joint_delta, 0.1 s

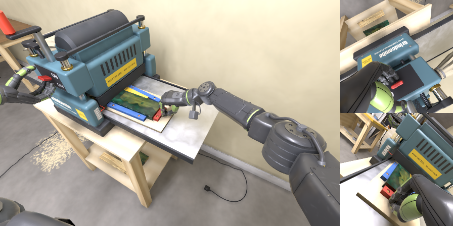R joints 73 -5 -93 38 136 -42 -74, 555 178 889, 3 34 -94, 6 94 34, 0, tips 15 37 122, 24 46 124, 5 42 122, -10 41 60, -22 40 54. L joints 42 115 -69 108 -2 4 -79, 429 581 1082, 99 2 14, -14 -1 99, 52, tips 15 -13 125, 21 -80 125, 4 -80 125, -12 -81 121, -28 -83 109. Torso joints 441. Base. Head 16 47. Camera 96 21 1410, 66 19 -73, 27 -96 0

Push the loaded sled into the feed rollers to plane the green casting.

R494466508453501489486500t499503499i501502501m499510505r500500500l501500499 L501499499497500502500500t500500500i500501500m500500500r500500500l500500500 B500500501 E499500
